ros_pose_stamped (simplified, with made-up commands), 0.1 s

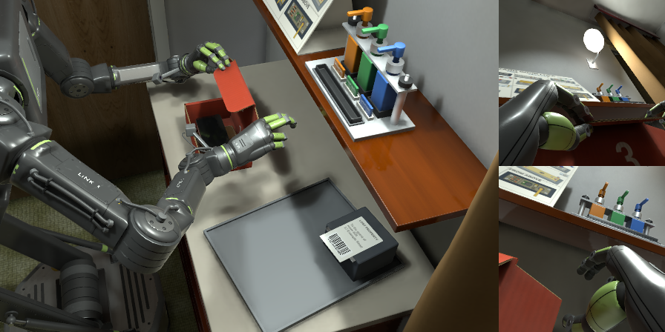R 594 -126 983, 84 31 -45, 51 -14 85, 60, tips 15 9 124, 23 85 125, 6 84 125, -10 40 66, -22 39 59. L 530 147 988, 50 -87 -4, -10 -2 -99, 0, tips 18 -44 124, 24 -56 126, 8 -63 127, -10 -43 56, -22 -42 51. Base. Camera 262 -930 1781, 21 66 -72, 96 -29 1
right_pose: {position: {x: 0.5943, y: -0.1263, z: 0.9831}, orientation: {x: 0.588, y: 0.616, z: 0.471, w: 0.230}}
right_gripper: {position: 0.0600}
right_thumb: {thumb_x: 0.0152, thumb_y: 0.0094, thumb_z: 0.1243}
right_index: {index_x: 0.0233, index_y: 0.0845, index_z: 0.1255}
right_middle: {middle_x: 0.0064, middle_y: 0.0841, middle_z: 0.1252}
right_ring: {ring_x: -0.0099, ring_y: 0.0404, ring_z: 0.0659}
right_little: {little_x: -0.0216, little_y: 0.0392, little_z: 0.0594}
left_pose: {position: {x: 0.5302, y: 0.1469, z: 0.9883}, orientation: {x: -0.217, y: 0.686, z: -0.678, w: 0.146}}
left_gripper: {position: 0.0004}
left_thumb: {thumb_x: 0.0175, thumb_y: -0.0441, thumb_z: 0.1236}
left_index: {index_x: 0.0244, index_y: -0.0565, index_z: 0.1260}
left_middle: {middle_x: 0.0076, middle_y: -0.0625, middle_z: 0.1274}
left_ring: {ring_x: -0.0101, ring_y: -0.0429, ring_z: 0.0560}
left_little: {little_x: -0.0218, little_y: -0.0415, little_z: 0.0507}
base: {forward: 0.0000, left: 0.0000, turn_left: 0.000}

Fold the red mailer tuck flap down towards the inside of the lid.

right_pose: {position: {x: 0.5943, y: -0.1265, z: 0.9833}, orientation: {x: 0.588, y: 0.615, z: 0.471, w: 0.231}}
right_gripper: {position: 0.0601}
right_index: {index_x: 0.0233, index_y: 0.0847, index_z: 0.1255}
right_middle: {middle_x: 0.0063, middle_y: 0.0843, middle_z: 0.1252}
right_ring: {ring_x: -0.0097, ring_y: 0.0404, ring_z: 0.0666}
right_little: {little_x: -0.0215, little_y: 0.0393, little_z: 0.0594}
left_pose: {position: {x: 0.5267, y: 0.1454, z: 0.9896}, orientation: {x: -0.231, y: 0.696, z: -0.669, w: 0.120}}
left_gripper: {position: 0.0001}
left_thumb: {thumb_x: 0.0191, thumb_y: -0.0592, thumb_z: 0.1167}
left_index: {index_x: 0.0227, index_y: -0.0506, index_z: 0.1241}
left_middle: {middle_x: 0.0052, middle_y: -0.0459, middle_z: 0.1211}
left_ring: {ring_x: -0.0102, ring_y: -0.0431, ring_z: 0.0558}
left_little: {little_x: -0.0214, little_y: -0.0415, little_z: 0.0507}
base: {forward: -0.0001, left: 0.0000, turn_left: 0.000}
